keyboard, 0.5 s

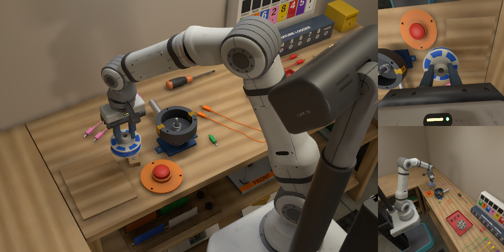R -155 934 885, -1 100 0, -85 -1 -53, 31. Base. Camera 1920, 2 71 71, 100 -2 0

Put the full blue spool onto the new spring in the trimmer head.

> d100 r27 w73 x31
